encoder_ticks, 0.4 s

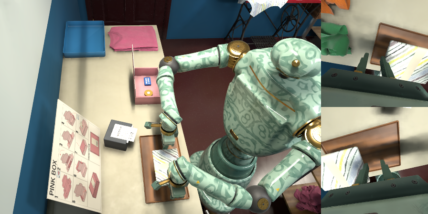R joints 83 26 -83 95 114 -113 125, 487 -95 129, 0 -1 -100, -35 -94 1, 34. L joints 69 15 -55 75 104 -133 76, 562 109 128, 2 0 -100, -33 -94 -1, 34. Torso joints 324. Base. Camera 847 346 1123, -35 -50 -79, -88 46 10
2996,2339,1102,3126,3343,767,3475,34,2838,2215,1420,2902,3226,535,2914,34,324,0,0,2048

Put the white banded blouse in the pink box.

2994,2339,1106,3128,3341,773,3473,36,2838,2212,1421,2904,3229,539,2914,36,324,-9,-27,2047
